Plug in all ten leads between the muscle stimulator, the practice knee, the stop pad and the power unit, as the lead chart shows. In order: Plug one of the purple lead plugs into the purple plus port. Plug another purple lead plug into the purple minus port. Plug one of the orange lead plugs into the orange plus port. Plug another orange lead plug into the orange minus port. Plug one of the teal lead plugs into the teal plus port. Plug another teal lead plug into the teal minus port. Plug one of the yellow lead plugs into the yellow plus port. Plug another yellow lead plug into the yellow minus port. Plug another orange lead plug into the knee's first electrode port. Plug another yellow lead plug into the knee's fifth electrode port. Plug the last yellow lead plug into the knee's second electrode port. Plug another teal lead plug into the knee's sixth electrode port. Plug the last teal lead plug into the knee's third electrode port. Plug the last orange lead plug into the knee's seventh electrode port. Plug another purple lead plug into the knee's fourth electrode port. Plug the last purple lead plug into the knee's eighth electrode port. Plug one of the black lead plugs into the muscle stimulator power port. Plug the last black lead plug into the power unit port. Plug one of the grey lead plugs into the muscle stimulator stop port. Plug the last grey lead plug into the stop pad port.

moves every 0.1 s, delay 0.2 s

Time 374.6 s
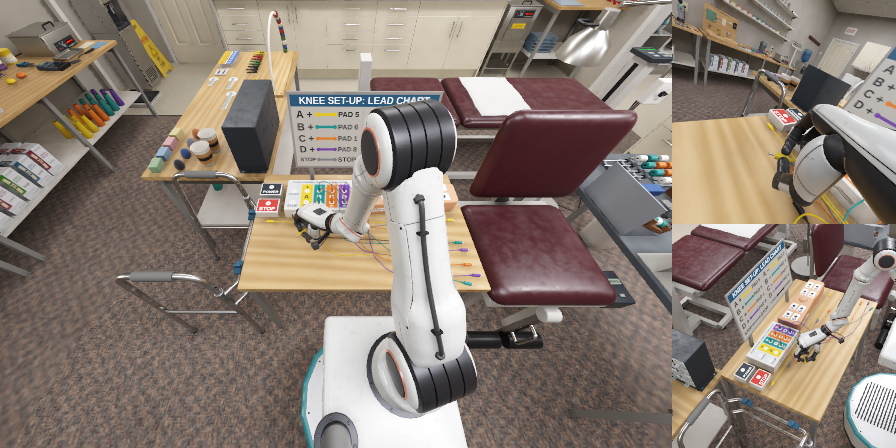C554 R466697379467594506441474577000t525554654i526580655m509564589r486561579l469560572e522550317 E500554

R497483512517501492500
R498485514516501491500
R498486515516501490500
R497489516515502489500
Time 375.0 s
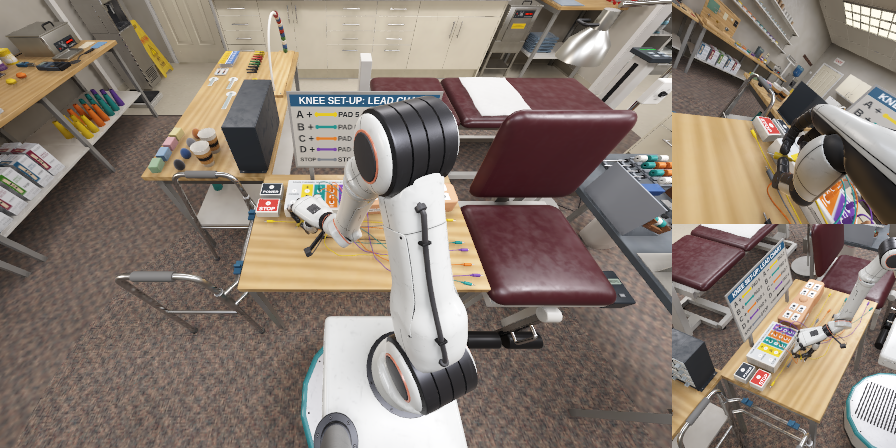C554 R466688386478592533438461568000t526554654i530580656m509564589r486561579l469560572e519546311 E500554

R497490517514502488500
R497491518513503487500
R497492517513503487500
R496494518513504487500t503519489
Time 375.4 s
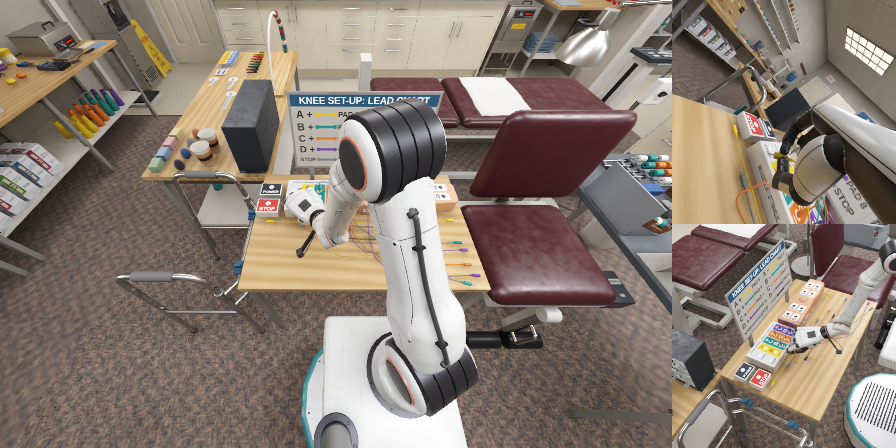C554 R466683395495585553432458561000t526554654i530580656m509564589r486561579l469560572e515546309 E500554

R497495518512504486500
R496495519510505485500
R496496520510506485500
R496497519509506485500
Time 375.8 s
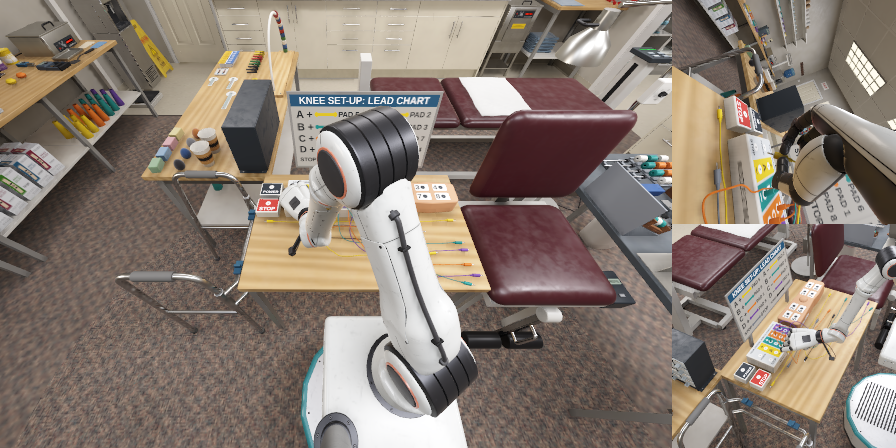C554 R465681404515573566427463558000t526554654i530580656m509564589r486561579l469560572e508548309 E500554

R496498520508507485500
R496498521507508485500
R496499521506509485500
R496499522505509485500
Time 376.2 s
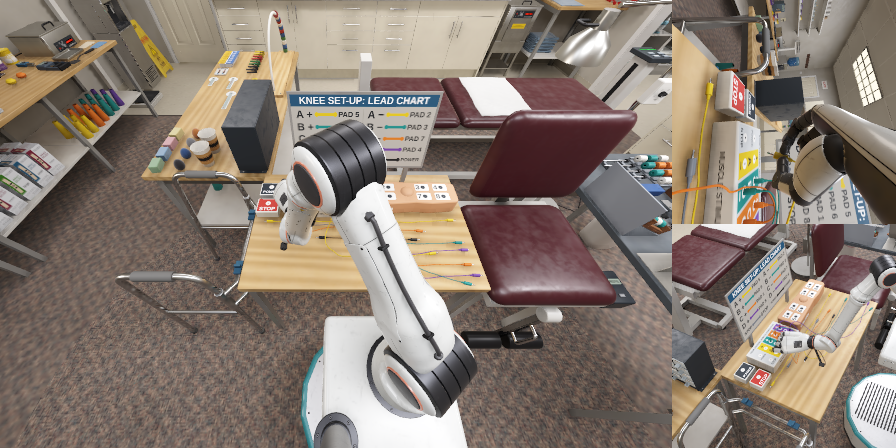C554 R465679413534561572426471560000t526554654i530580656m509564589r486561579l469560572e500554311 E500554

R496501522504510486500
R496501523502511486500
R497503525500512487500t504519489
R498504527499513489500
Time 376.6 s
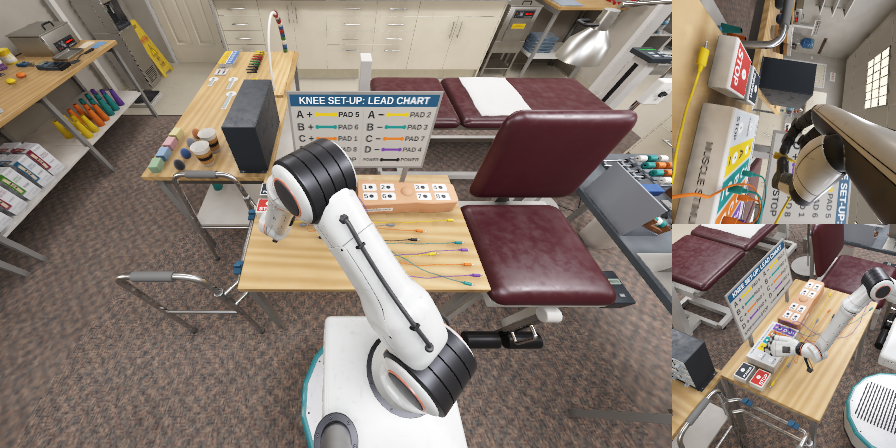C554 R464679423557546569430483569000t526554654i530580656m509564589r486561579l469560572e491563315 E500554

R500508527498513492500
R504513524499510495500
R508515519499506497500
R509513512500503499500
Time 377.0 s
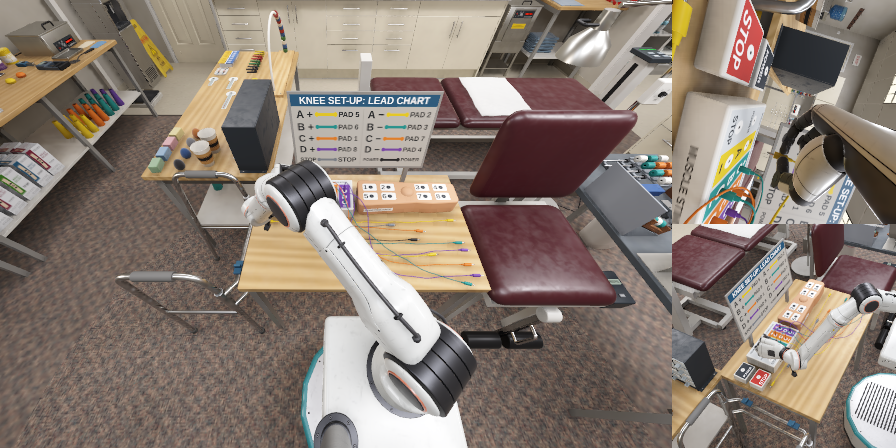C554 R465682435578535552445497584000t526554654i530580656m509564589r486561579l469560572e485578320 E500554

R508508507
Rt505518490i500482490
Rt504514492i499486492m500500499r500501499l500500499
Rt503510495i499491495m500501498r500502498
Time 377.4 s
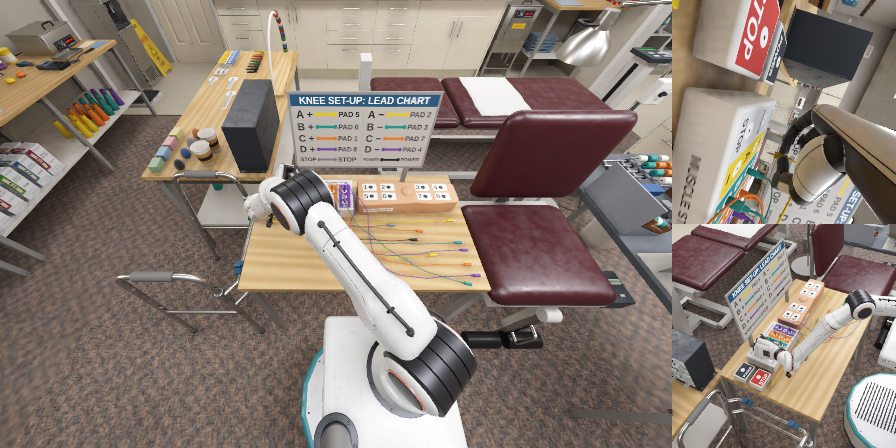C554 R469687439581534548450499586000t526554654i530580656m509564589r486561579l469560572e483587325 E500554

Rt502509496i501494497m500500499r500501499
R501499500l501500500
Rm500500501l501500501
hold
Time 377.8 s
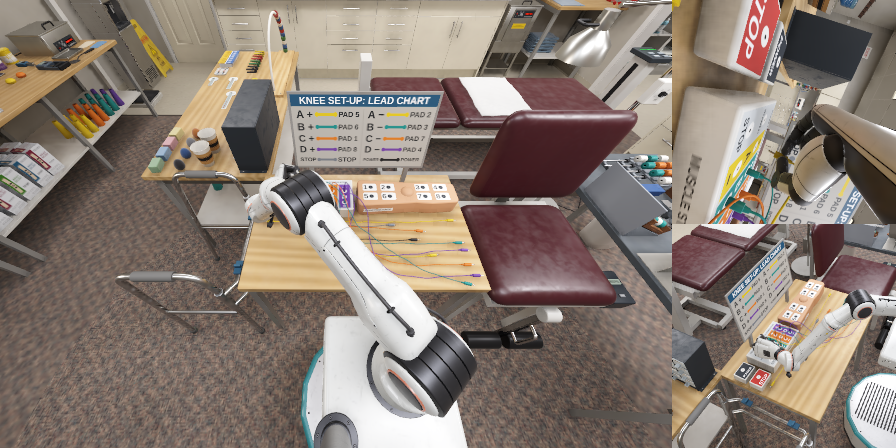C554 R468687439581534549449499586000t527554654i526580656m509565587r486562578l468560571e484587325 E500554

hold
hold
hold
hold
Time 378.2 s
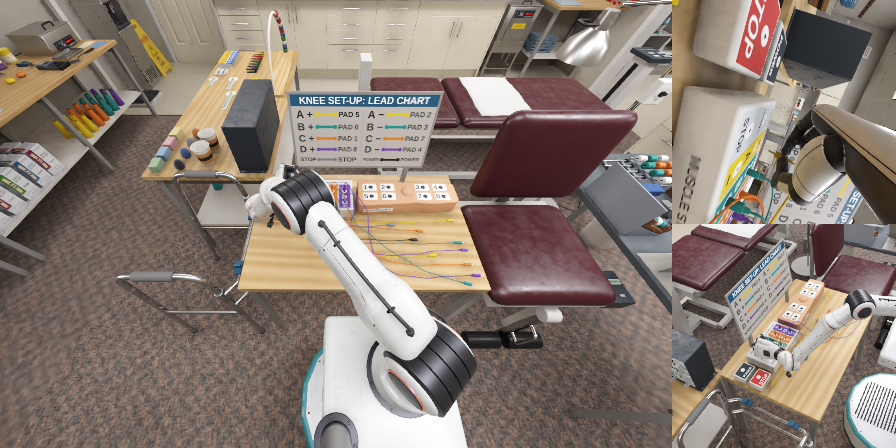C554 R468687440581534549449499586000t527554654i526580656m509565588r486562578l468560572e484587325 E500554

hold
hold
hold
hold
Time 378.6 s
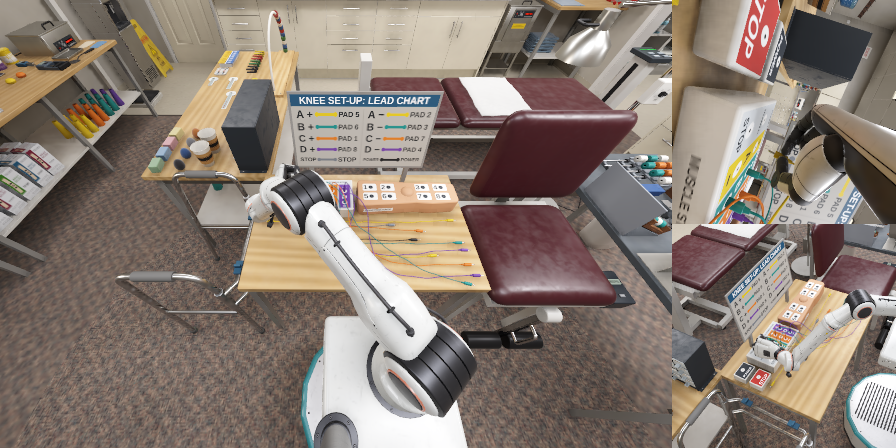C554 R468687440581534549449499586000t527554654i526580656m509565588r486562579l468560572e484587325 E500554

hold
R501505499500500498500
R502510499500500496500
R502511499501500495500t502509495i502492496m500499501r499500501
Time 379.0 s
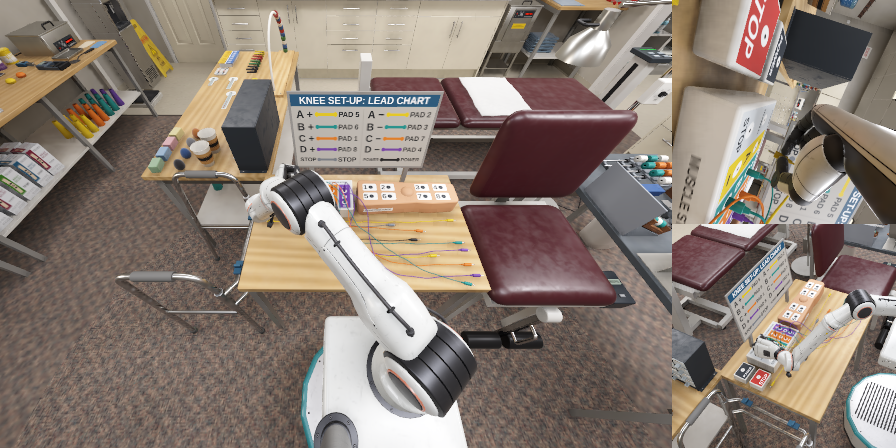C554 R468687440581533549449499586000t527554654i526580656m509565588r486562579l468560572e484587325 E500554

R501508500501500496500i501493497
R501507499
R501505499
R501505499t498508496i501491496
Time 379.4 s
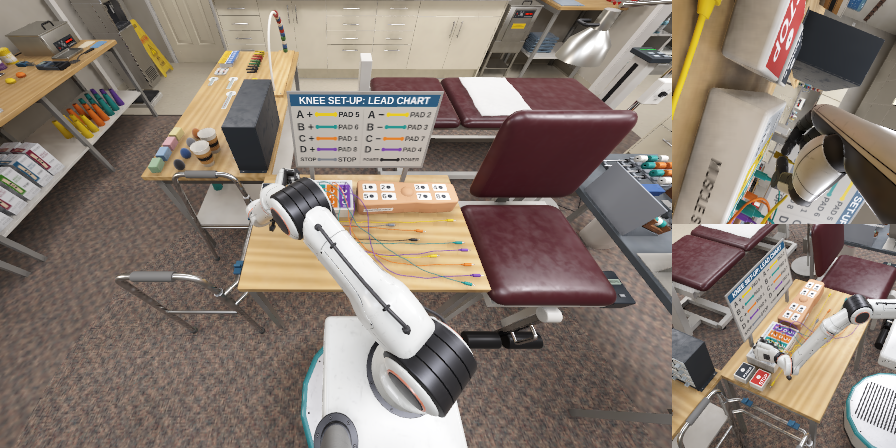C554 R469692440583528548449502586000t527554654i526580656m509564589r485562579l468560572e482593326 E500554

R501505499
R501503499
Rt500509496i502490495
Rt501511495i502488494
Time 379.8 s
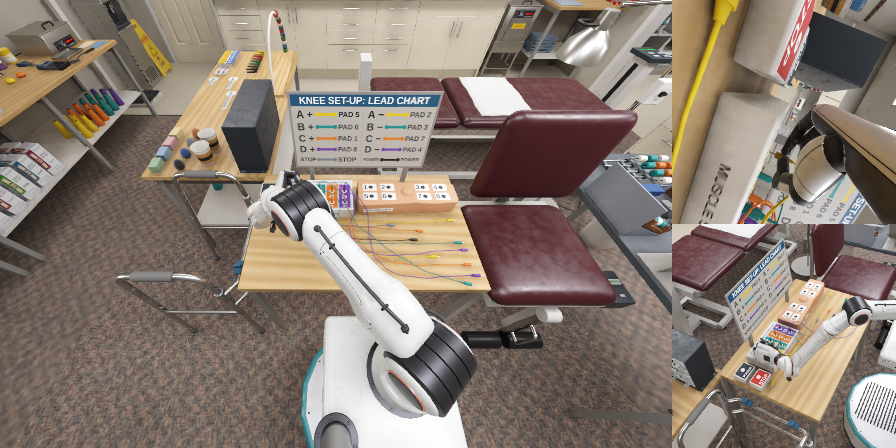C554 R469694440583528549449501586000t525554654i526580657m509564589r485562579l468560572e482596326 E500554

Rt501513494i503486493
Rt501515492i503484491
Rt502517491i504483490
Rt502519490i504481489
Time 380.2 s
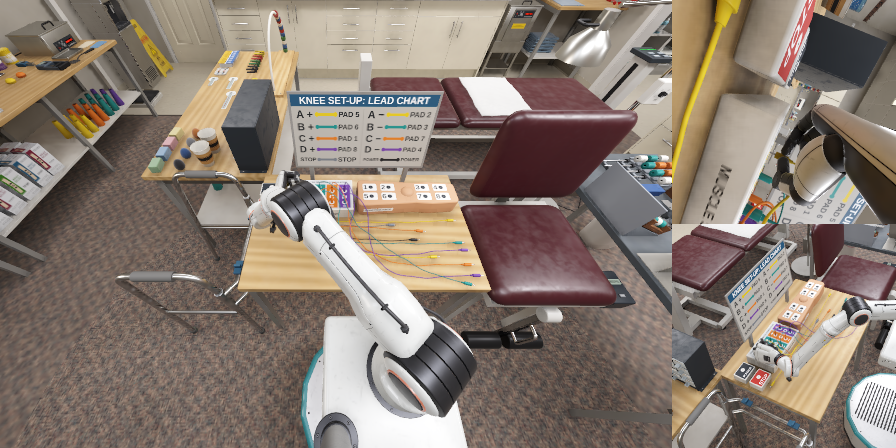C554 R469694440583528549449501586000t525554654i526580657m509564589r485562579l468560572e481596326 E500554

Ri502480488
hold
Rt504518490i501478487
hold
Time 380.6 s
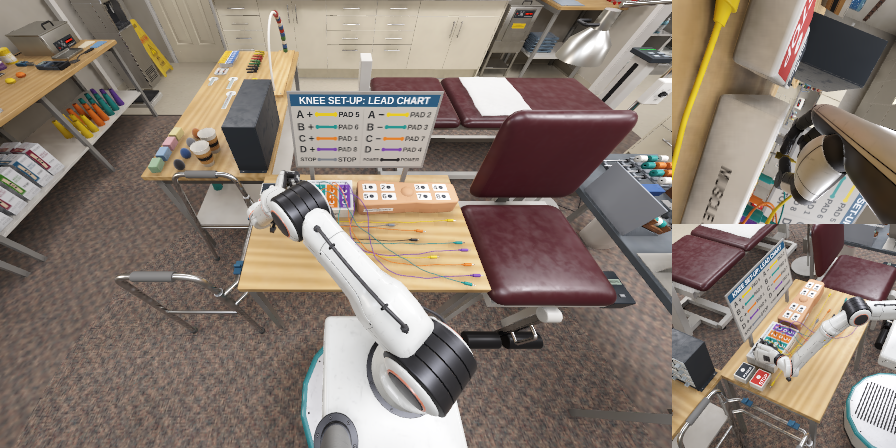C555 R469694440583528549449501586000t523556654i529581658m509564589r485562580l468560572e482596326 E500554

hold
hold
hold
hold
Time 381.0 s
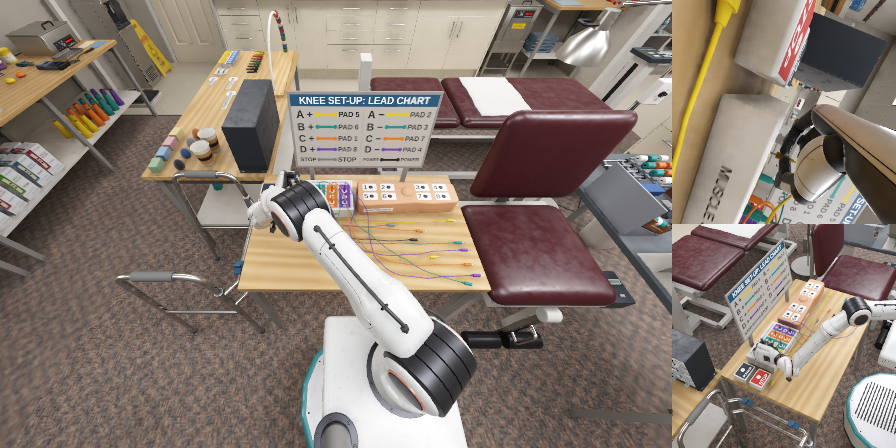C555 R469694440583528549449501586000t523556654i528581658m509564589r485562580l468560572e482596326 E500554

R502494499
R501489499
R501491499t505517490i502480488r500500499
R500496499t504513493i500484491m500501499l500500499
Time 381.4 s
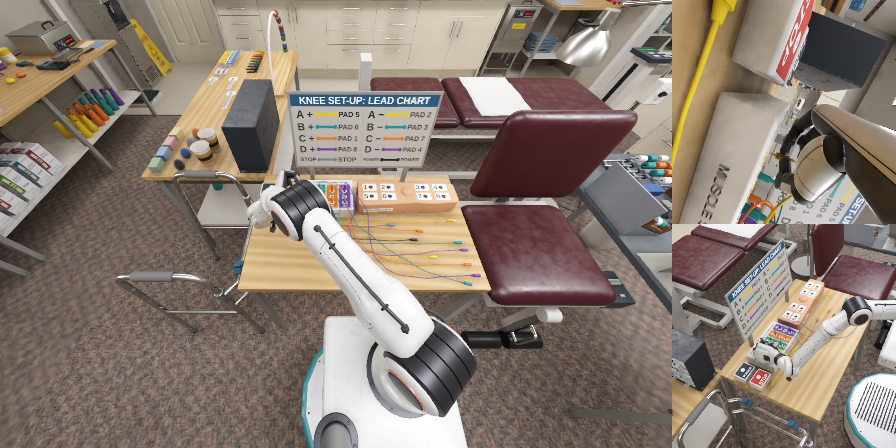C554 R469693440583528549449501586000t522556654i528580658m509564589r485562580l468560572e482595326 E500554

Rt504509495i501489494m500501498r500501498
Rt504509496m500501499r500500499
Rl501500500
Rr500500501
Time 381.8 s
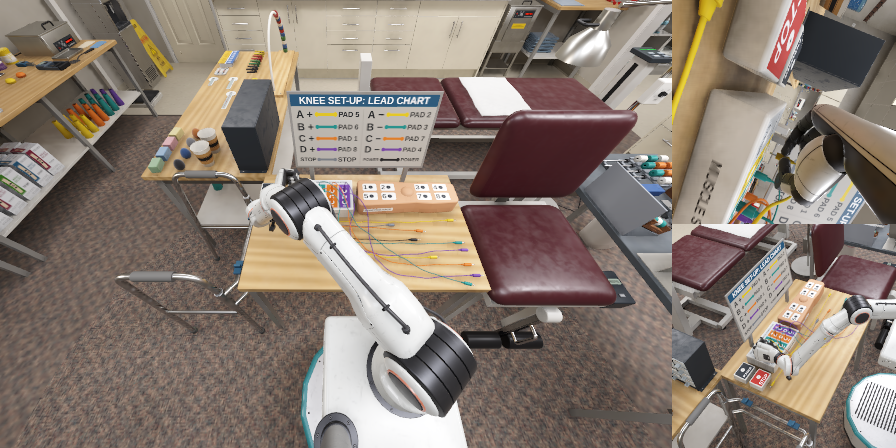C554 R469692440583528549449502586000t522555655i526580657m509565588r485562578l468560571e482594326 E500554

hold
hold
R502500499501500502500
R502502500502500505500
R502503500501500504500
